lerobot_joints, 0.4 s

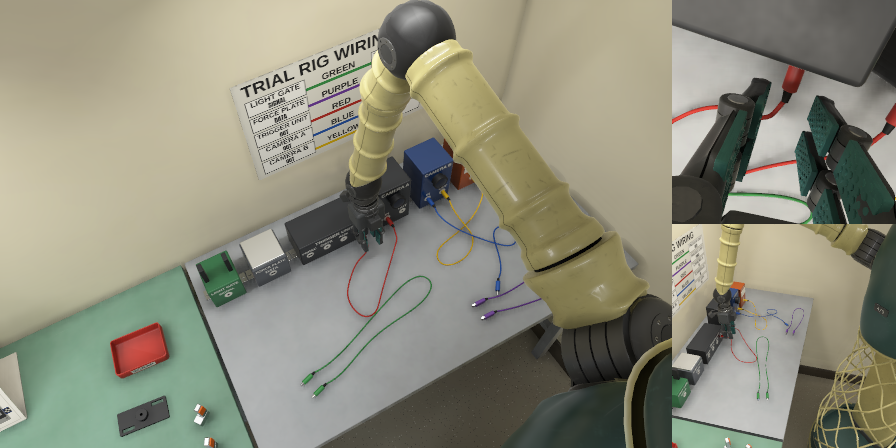R joints 120 35 -15 103 -10 -16 12, 561 -580 66, -5 4 -100, -65 -76 0, 32. Torso joints 829. Base. Camera 300 115 1264, 25 -49 -83, -93 -35 -7
{"j1.pos": 120.5, "j2.pos": 34.7, "j3.pos": -15.4, "j4.pos": 102.9, "j5.pos": -9.6, "j6.pos": -15.8, "j7.pos": 12.3, "grip.pos": 29, "t1.pos": 829.1, "forward.pos": 0.0, "left.pos": 0.0, "turn_left.pos": 0.0}

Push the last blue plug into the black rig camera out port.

{"j1.pos": 124.9, "j2.pos": 36.6, "j3.pos": -18.4, "j4.pos": 109.5, "j5.pos": -17.7, "j6.pos": -12.2, "j7.pos": 2.7, "grip.pos": 29, "t1.pos": 829.0, "forward.pos": 0.2, "left.pos": 0.0, "turn_left.pos": 0.0}
